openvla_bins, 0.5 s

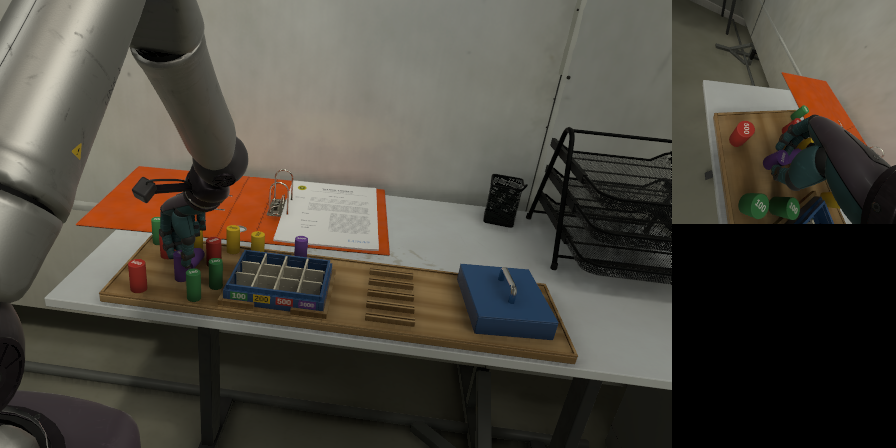R -262 52 929, -9 89 44, -63 -39 67, 21, tips 15 29 125, 24 65 126, 6 64 126, -10 40 66, -21 39 60. Base. Camera 538, 8 -89 -44

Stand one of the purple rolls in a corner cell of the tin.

128 128 128 128 128 128 6 129 138 125 127 124 127 128 124 126 128 128 126 128 128 126 128 128 128
